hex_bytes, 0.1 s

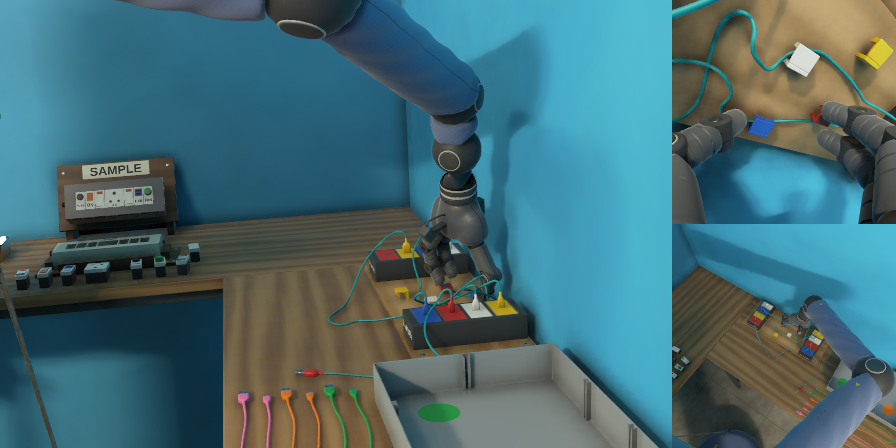R 188 493 1497, 5 94 33, -56 -24 79, 72, tips 0 -49 175, 15 46 177, -15 46 177. Base. Camera 537, -2 24 97, 100 6 0

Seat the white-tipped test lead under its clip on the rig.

83E81F7EB800800800865800800800800800800800800800800800800
